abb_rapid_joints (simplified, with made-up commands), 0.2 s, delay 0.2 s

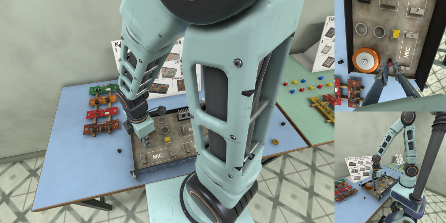R joints -29 11 2 142 -1 27 97, 280 154 62, 0 0 -100, -90 -43 0, 14. Torso joints 318. Base. Camera -8 120 644, 58 -12 -81, -21 -98 0
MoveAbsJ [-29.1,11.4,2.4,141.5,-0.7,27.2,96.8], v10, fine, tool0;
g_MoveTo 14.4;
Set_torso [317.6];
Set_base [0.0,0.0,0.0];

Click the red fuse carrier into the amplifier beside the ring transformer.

MoveAbsJ [-29.2,13.3,2.3,141.7,-0.9,25.1,96.9], v40, fine, tool0;
g_MoveTo 0.1;
Set_base [-0.1,-0.3,0.0];
